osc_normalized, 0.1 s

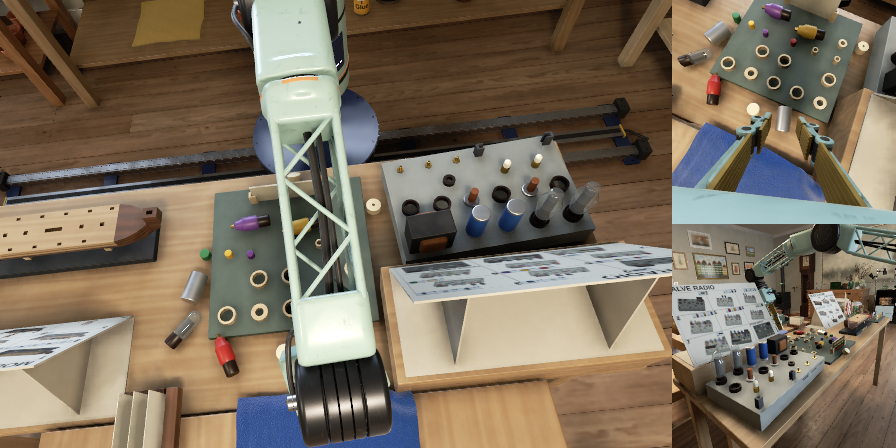R 777 -576 97, -36 14 -92, 37 93 0, 50. Base. Camera 963 -644 880, -39 27 -88, 68 73 -8

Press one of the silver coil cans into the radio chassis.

[0.000, -0.003, -0.027, 0.000, 0.000, 0.000, 0.44, 0.000, 0.000, 0.000]
